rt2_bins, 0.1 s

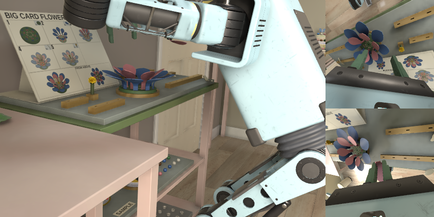R 434 -173 1018, 7 32 -95, 17 -94 -30, 15. L 420 180 1023, 7 -27 -96, 58 79 -18, 66. Base. Camera -214 1119 1085, 44 -86 -25, -88 -47 5

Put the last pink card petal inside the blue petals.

0 129 132 127 141 129 121 227 126 122 128 116 129 138 102 128 128 128
